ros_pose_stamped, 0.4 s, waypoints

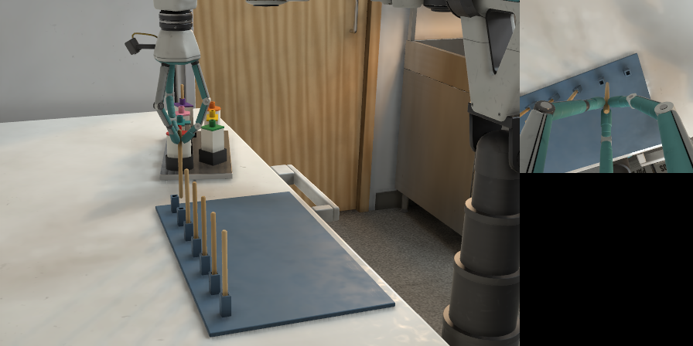R 604 -197 1046, 0 0 -100, -81 -59 0, 5, tips 0 -9 200, 8 5 199, -8 4 200. Base. Camera 902 1022 1425, -33 -88 -34, -94 35 0
pose: {position: {x: 0.6044, y: -0.1969, z: 1.0462}, orientation: {x: -0.892, y: 0.453, z: -0.002, w: 0.001}}
gripper: {position: 0.0050}
thumb: {thumb_x: 0.0000, thumb_y: -0.0086, thumb_z: 0.1995}
index: {index_x: 0.0077, index_y: 0.0046, index_z: 0.1994}
middle: {middle_x: -0.0081, middle_y: 0.0044, middle_z: 0.1996}
base: {forward: 0.0000, left: 0.0000, turn_left: 0.000}

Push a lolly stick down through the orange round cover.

pose: {position: {x: 0.5358, y: -0.3568, z: 1.0921}, orientation: {x: -0.892, y: 0.453, z: -0.001, w: 0.000}}
gripper: {position: 0.0000}
thumb: {thumb_x: 0.0000, thumb_y: -0.0067, thumb_z: 0.1989}
index: {index_x: 0.0050, index_y: 0.0029, index_z: 0.1986}
middle: {middle_x: -0.0050, middle_y: 0.0028, middle_z: 0.1984}
base: {forward: 0.0000, left: 0.0001, turn_left: 0.000}
